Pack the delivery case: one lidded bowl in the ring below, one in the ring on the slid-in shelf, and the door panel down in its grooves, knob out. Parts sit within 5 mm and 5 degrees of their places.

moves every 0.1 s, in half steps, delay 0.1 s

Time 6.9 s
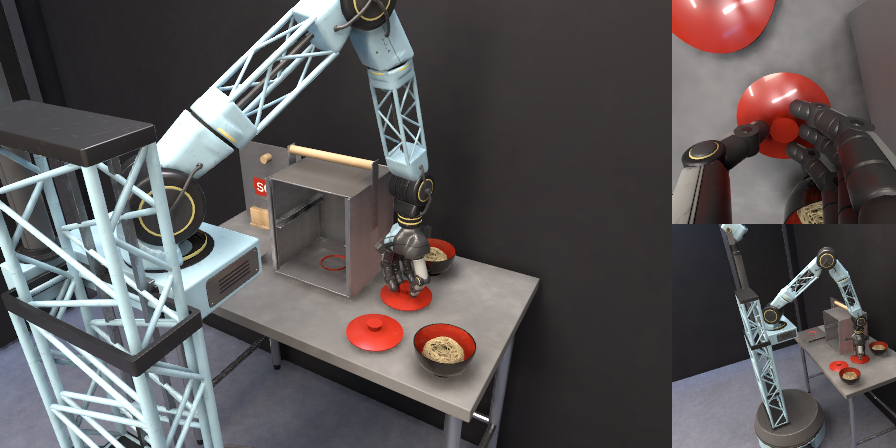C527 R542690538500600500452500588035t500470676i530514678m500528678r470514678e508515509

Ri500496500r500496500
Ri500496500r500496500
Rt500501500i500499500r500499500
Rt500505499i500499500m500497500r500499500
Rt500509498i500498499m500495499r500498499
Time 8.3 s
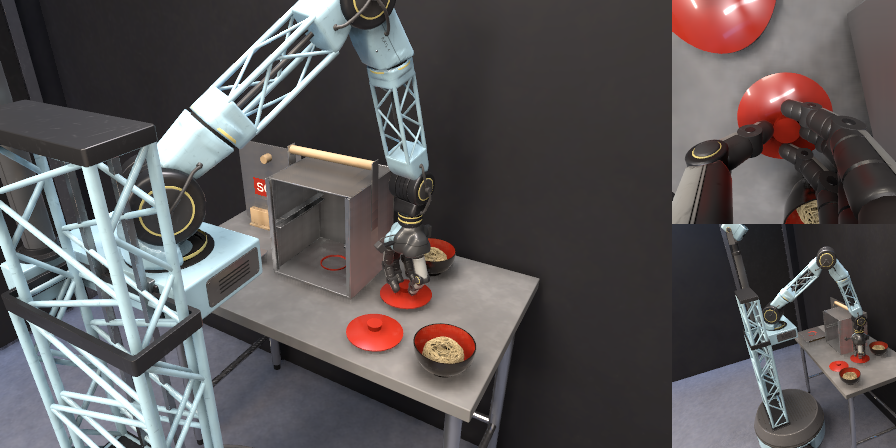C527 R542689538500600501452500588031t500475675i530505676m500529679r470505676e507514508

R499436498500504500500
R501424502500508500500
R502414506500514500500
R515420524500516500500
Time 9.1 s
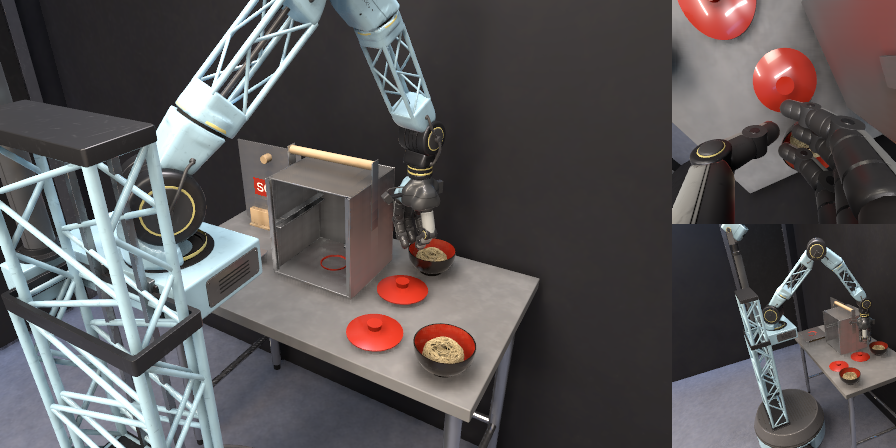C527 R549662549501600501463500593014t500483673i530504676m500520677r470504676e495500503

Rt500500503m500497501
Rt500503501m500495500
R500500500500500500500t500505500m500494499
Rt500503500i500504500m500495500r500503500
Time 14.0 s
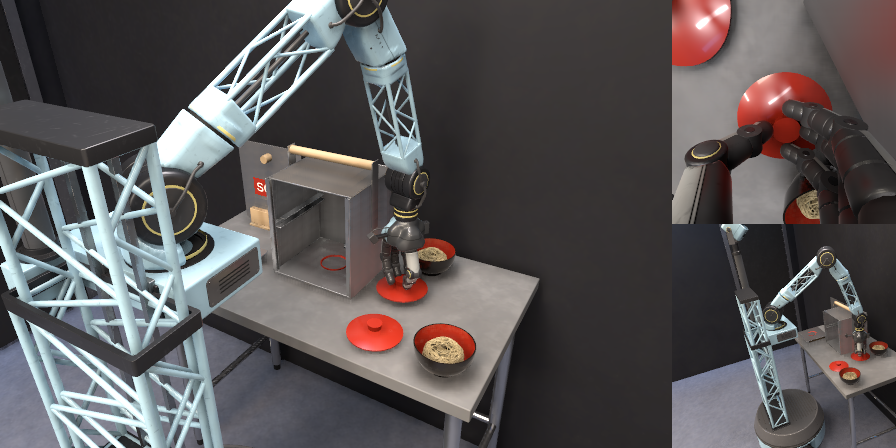C527 R540687544500600500468500595031t500475675i530506676m500529678r470507676e504514513

R506426495
R519420505
R535418520
R549434547
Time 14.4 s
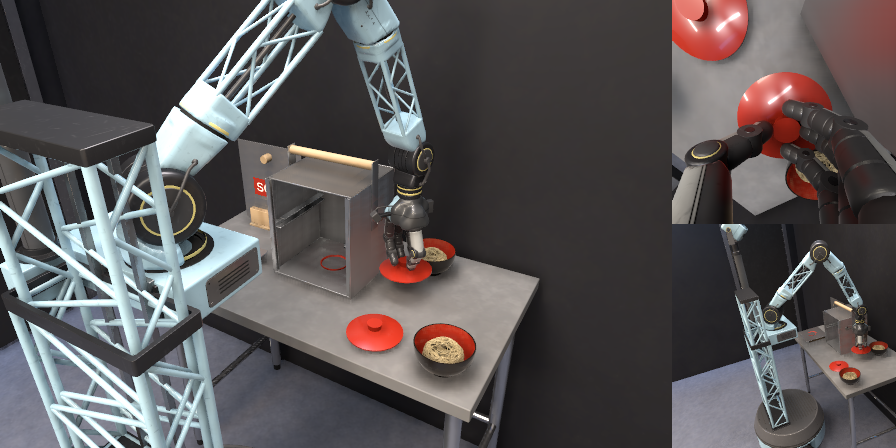C527 R542671544501600500468500595031t500475675i530506676m500529678r470507676e498504507

R560452570
R565460581
R563462580
R555474574
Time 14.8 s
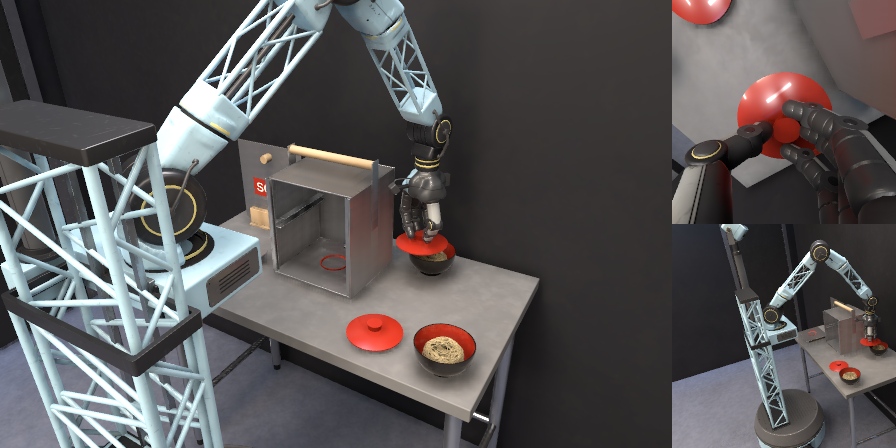C527 R555660559500600500468500595031t500475675i530506676m500529678r470507676e498504508

R549492566
R532514541
R516528516
R504522502
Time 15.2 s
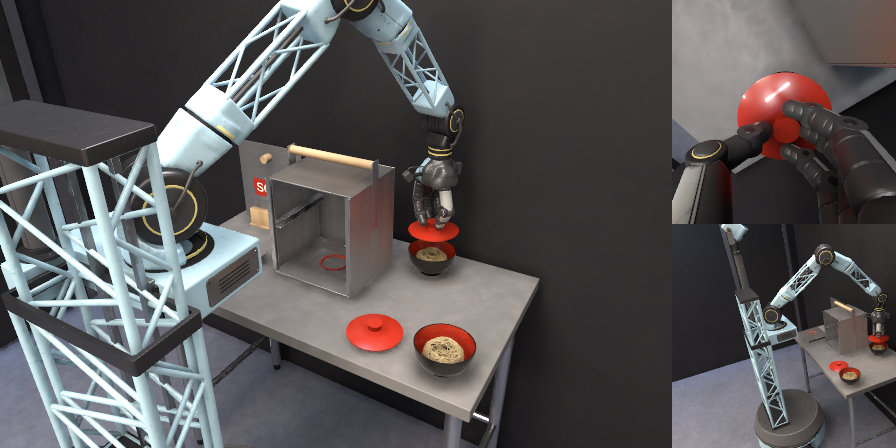C527 R563660571499600500468500595031t500475675i530506676m500529678r470507676e502511514

hold
hold
hold
R499518498503500500500
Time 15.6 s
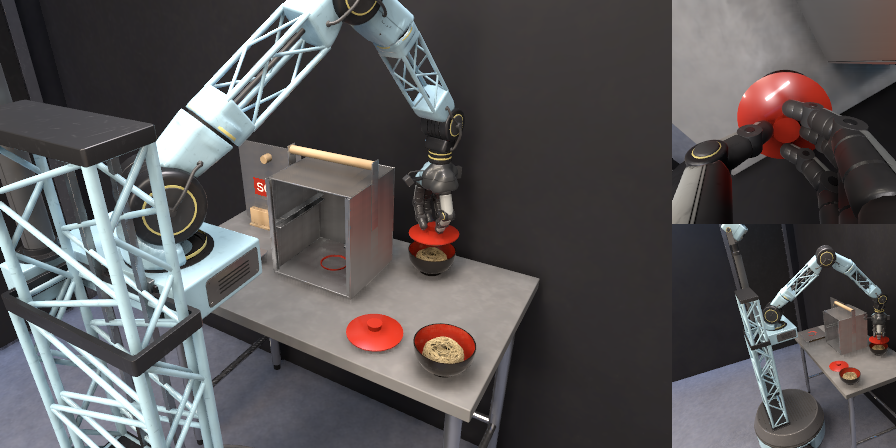C527 R563662571500600500468500595031t500475675i530506676m500529678r470507676e503513514

R497538497504500502500
R497546497504502502500
R499542498506502501500t500506499m500489497
R499534498
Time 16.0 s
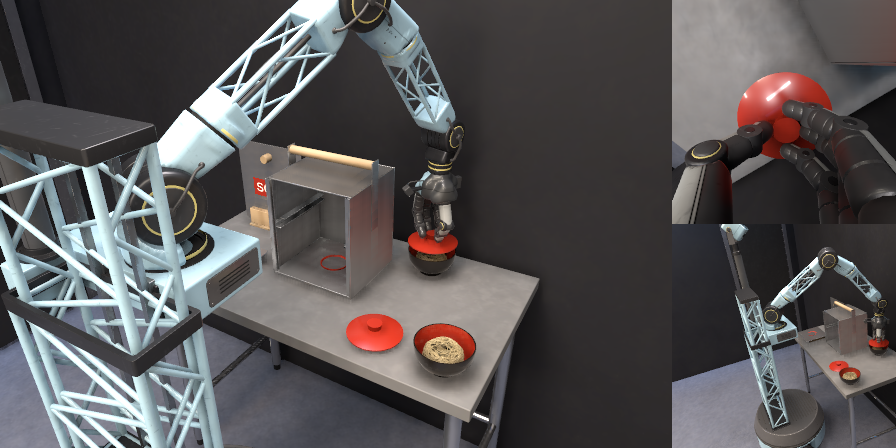C527 R563670570499600502469497595031t500475675i530506676m500529678r470507676e506516514

R500526497
R499516498
hold
hold
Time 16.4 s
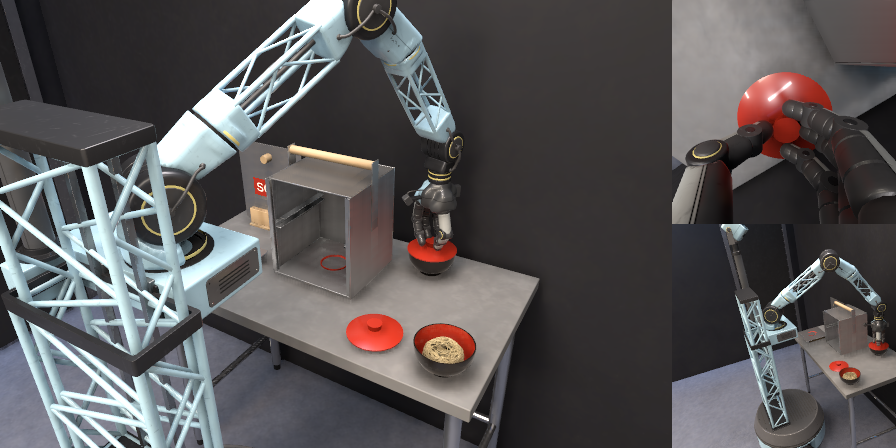C527 R563675570499600504469496595031t500475676i530506676m500529678r470507676e508519515

hold
Rt500505499i500499500m500492498r500499500
R500498500t500502499m500497499
Rt500499500i500501500m500501500r500501500
R500496500
Rt500499500i500502500r500502500
R500492500t500499500i500502500m500501500r500502500
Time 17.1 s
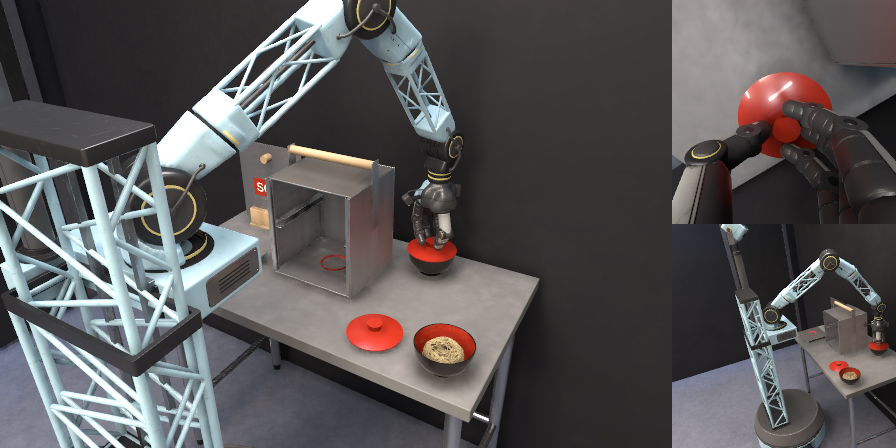C527 R563674570499600504469496595034t500473676i530507676m500531679r470507676e508519515

R500478500t500497500i500504500m500503500r500504500
R500460500t500493500i500510501m500506500r500510501
R498446501t500490500i500518502m500509500r500518502
R500444503t500488500i500520502m500510500r500520502
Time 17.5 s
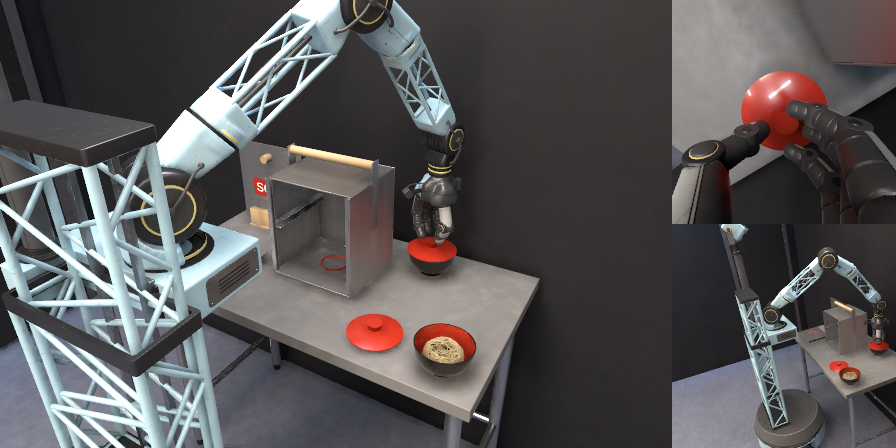C527 R563668570499600504469496595042t500469676i530513677m500535679r470513677e506516513

R500466500t500489500i500521501m500510500r500521501e485482497
Rt500493500m500506499
Rt500497500i500509500m500502500
R500500500t500501500m500499500
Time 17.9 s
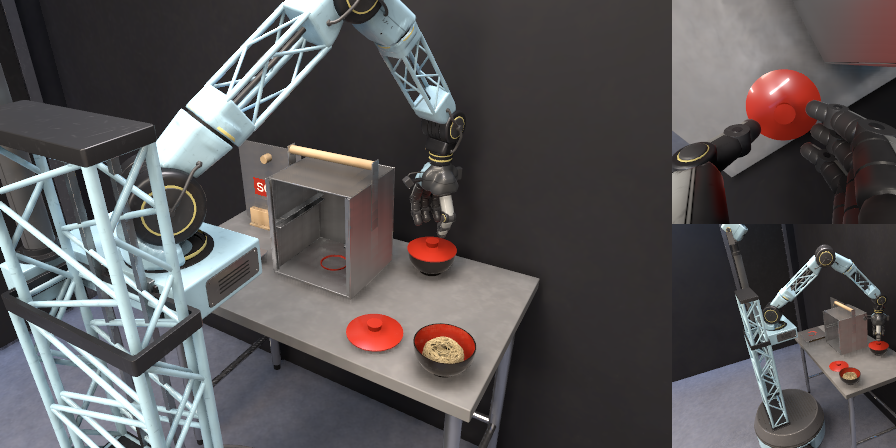C527 R563662570499600504469496595063t500458676i530536678m500545678r470536678e503512512

Rm500498500
Rm500497500r500501500 B495500500
Rm500497500 B486500500
Rm500497500 B475500500
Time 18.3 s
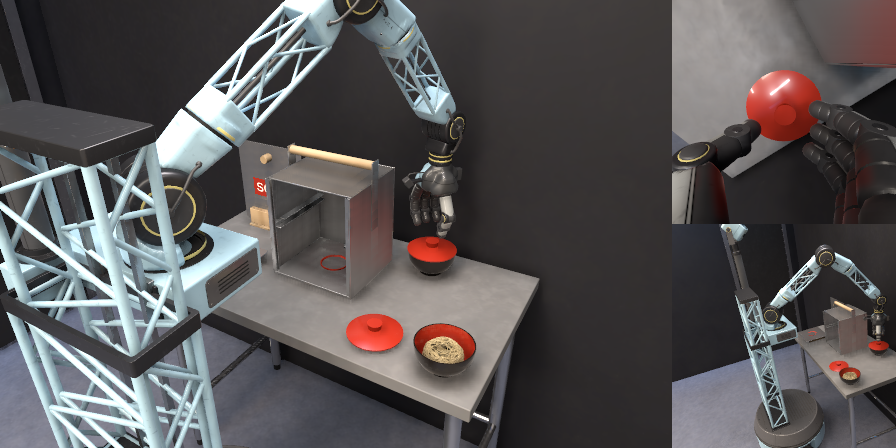C527 R562663569499600504469496595060t500459676i530538678m500543678r470538678e503512512

Rm500497500 B466500499
Rm500497500 B457500499
Rm500497500 B449500499
B442500499
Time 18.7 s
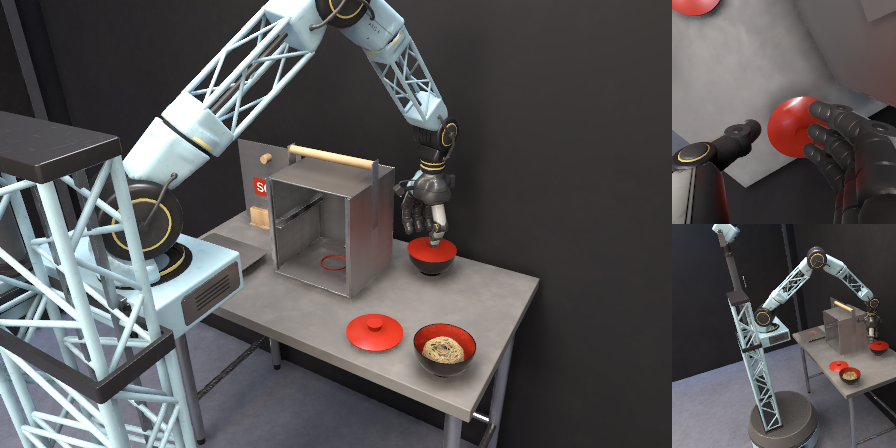C527 R554663555499600504469496595057t500459676i530538678m500540678r470538678e496512500

B437500499
B433500499
B431500499
B430500499
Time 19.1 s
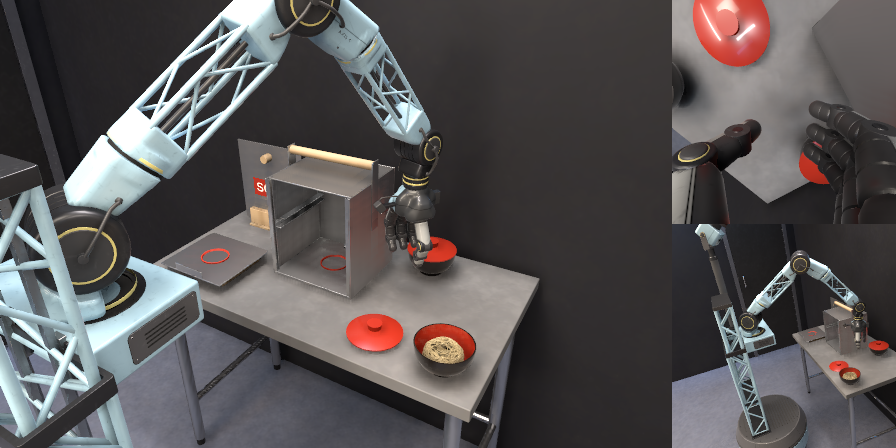C527 R540662532499600504469496595056t500459676i530538678m500538678r470538678e482512477

B431500499
B434500499
B438500499
B444500500
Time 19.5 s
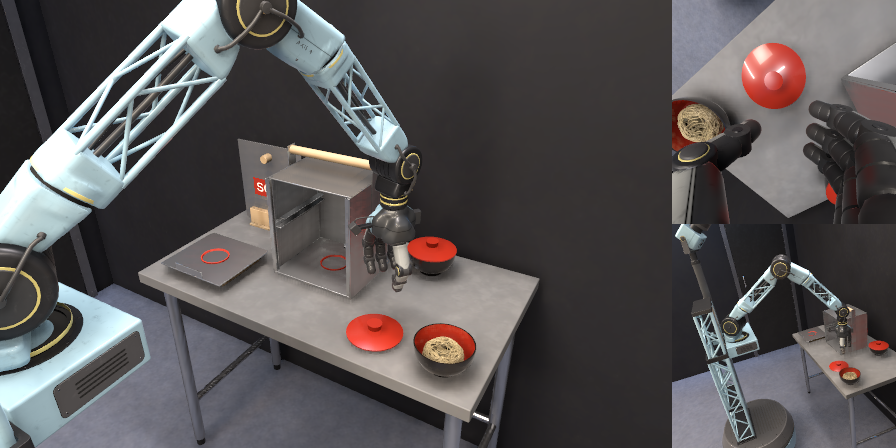C527 R525662507499600504470496595056t500459676i530538678m500538678r470538678e467512452

B451500500
B459500499
B467500499
B477500500
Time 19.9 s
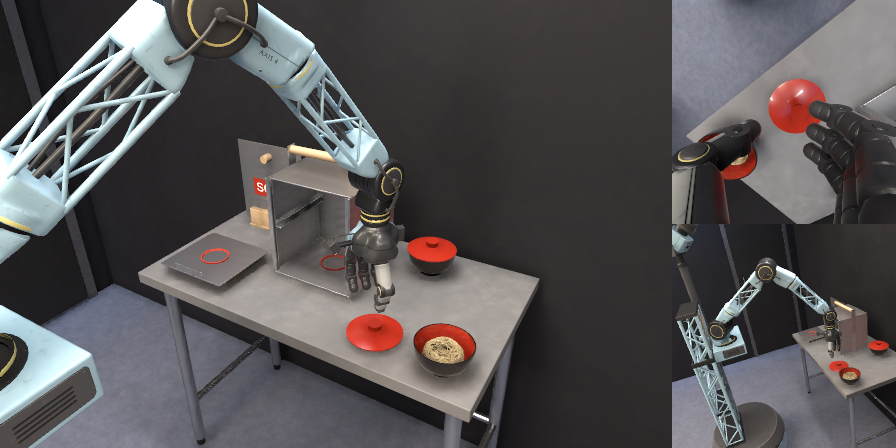C527 R516662491499600504470496595056t500459676i530538678m500538678r470538678e456512434

B488500500
hold
hold
hold
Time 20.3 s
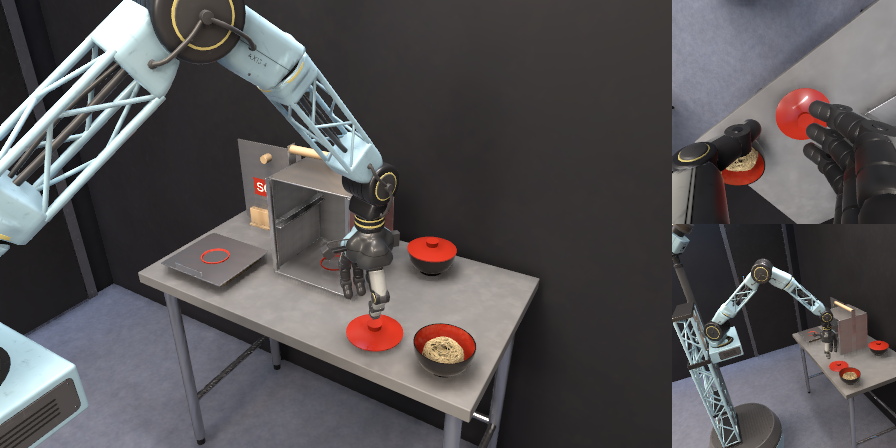C527 R513662486499600504470496595056t500459676i530538678m500538678r470538678e452512428

hold
R502502506500506500500t500497500i500504500m500503500r500504500
R505506512500514500500t500496500i500505500m500504500r500505500
R505510519497524500500i500504500r500504500
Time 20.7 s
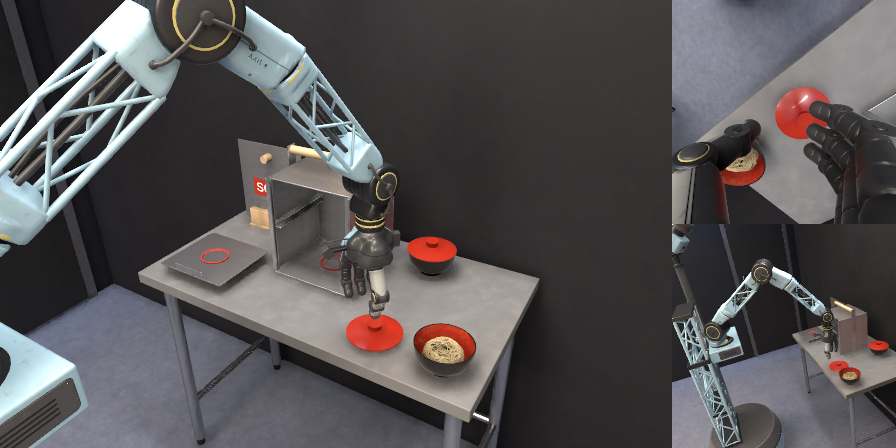C527 R513663487499600504473496596058t500459676i530540678m500539678r470539678e452512429

R506512523497530500500
R507512531497534500500
R510512528499536498500
R510514531499536498500
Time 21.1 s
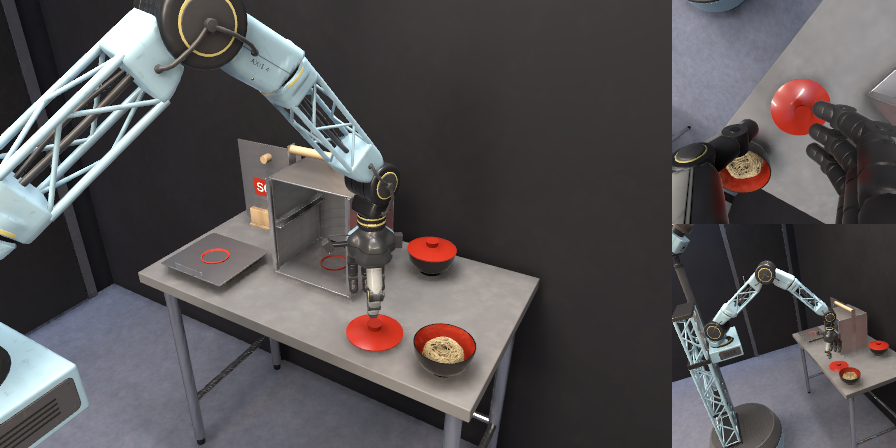C527 R514665492500600502495498600063t500456676i530542678m500542678r470542678e451516435

R510514531497536500500
R509514529497536500500
R509518529497536500500
R508532525499530498500
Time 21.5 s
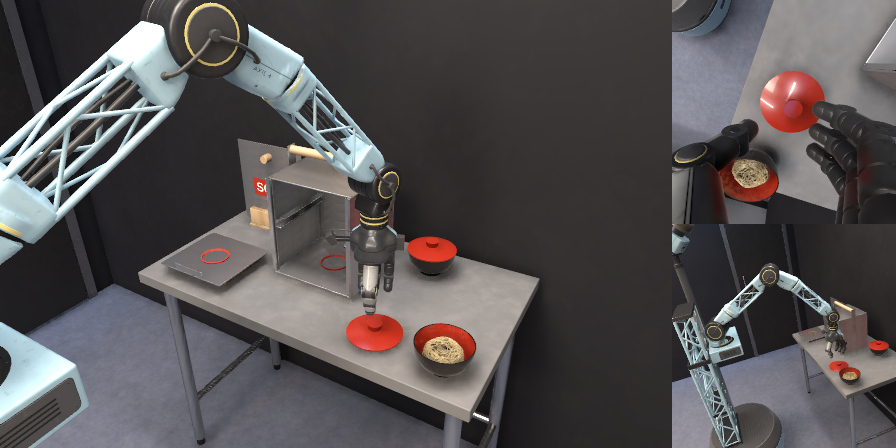C527 R516668498500600501523499597063t500456676i530542678m500542678r470542678e450521444

R507550518500522500500
R503550510500512500500
R501540502
R500520500
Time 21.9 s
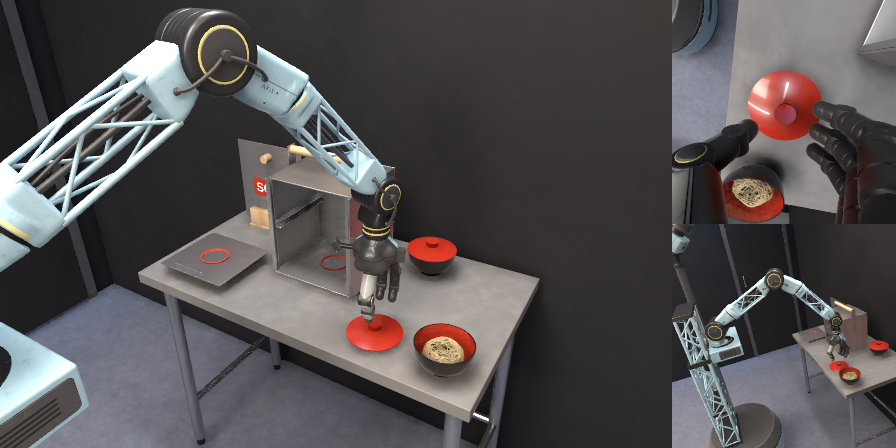C527 R518678502500600500536500593063t500456676i530542678m500542678r470542678e451529450

R500506500
hold
R499500498500502500500
R500500500
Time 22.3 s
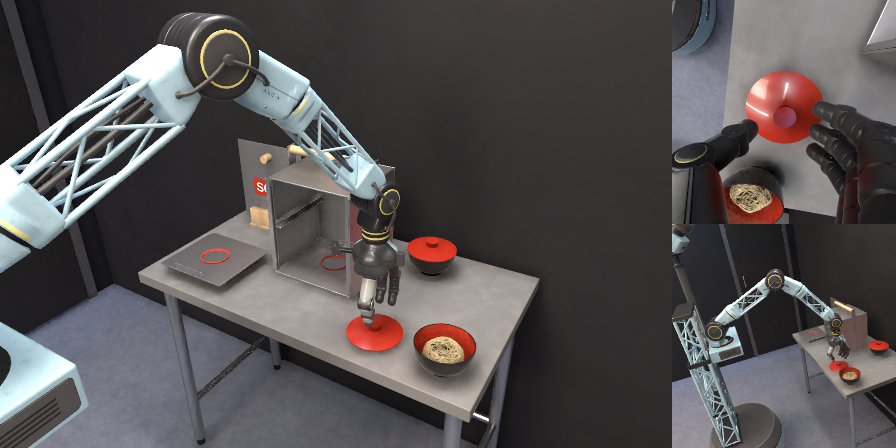C527 R517679502500600500536500593063t500456676i530542678m500542678r470542678e452530451

R500500500500500500500
R500502500t500502500i500498500m500498500r500498500
R500514500t500505500i500495500m500495500r500495500
R503526500m500495500r500495500
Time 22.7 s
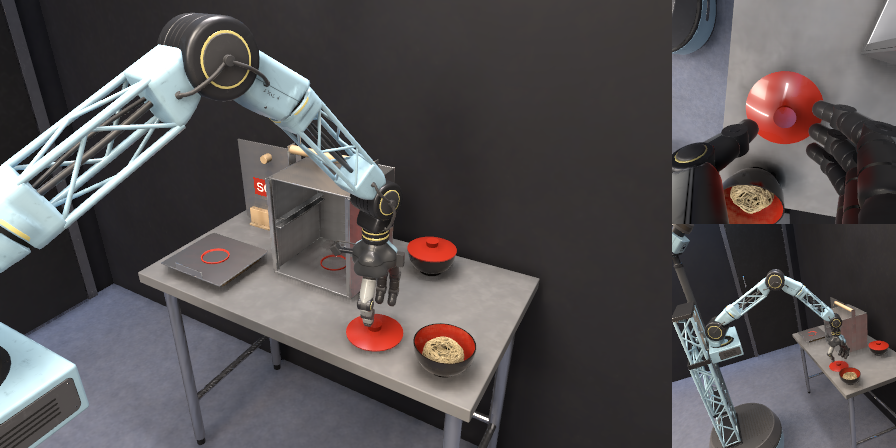C527 R517680502500600500537500593062t500456676i530541678m500541678r470541678e452531451

R503534500t500505500i500495500m500494500r500495500
R502536499t500505500i500495500m500494500r500495500
R500532500t500505500i500495500m500494500r500495500
R500526500t500505500i500495500m500494500r500495500
